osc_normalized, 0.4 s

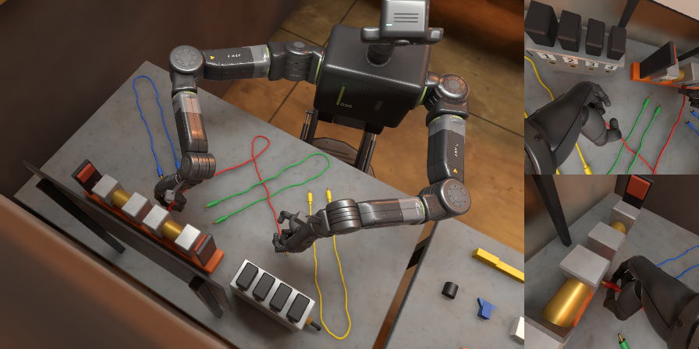R 548 -461 896, 36 11 -93, -15 -97 -17, 1, tips 18 35 106, 19 57 108, 6 45 62, -10 44 55, -22 42 51. L 538 -151 966, -43 -68 -60, -83 2 56, 15, tips 17 -26 107, 17 -68 108, 6 -43 74, -10 -40 66, -22 -39 60. Base. Camera 863 -120 1943, -43 -10 -90, -27 96 2

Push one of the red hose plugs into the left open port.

[0.051, -0.005, 0.008, 0.015, 0.029, -0.033, 1.00, 0.000, 0.000, 0.000, 0.000, 0.000, 0.000, 0.000, 0.000, 0.000, 0.000, 0.000, 0.000, 0.000, 0.000, 0.000, -0.006, 0.002, 0.006, 0.000, 0.000, 0.000, 0.69, 0.000, 0.000, 0.000, 0.000, 0.000, 0.000, 0.000, 0.000, 0.000, 0.000, 0.000, 0.000, 0.000, 0.000, 0.000, -0.001, 0.000, -0.001]
